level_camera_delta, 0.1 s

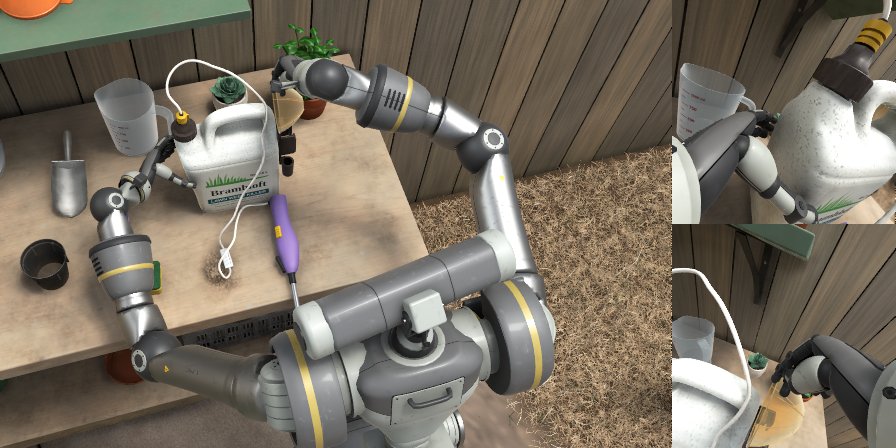R -41 1247 1007, -35 93 3, -17 -9 98, 0, tips 13 55 94, 19 38 102, 4 28 96, -8 35 48, -18 35 44. L -222 1408 938, 90 34 27, 28 1 -96, 81, tips 13 20 97, 19 -105 94, 4 -102 99, -11 -98 97, -23 -92 83. Camera 1556, 5 87 49, 100 -6 0

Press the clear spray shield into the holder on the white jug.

R513482500497500502535t499457511i502531503m501542509r500499507l500499504 L493496498500499500500t500501499i500499499m500499499r500499499l500499499
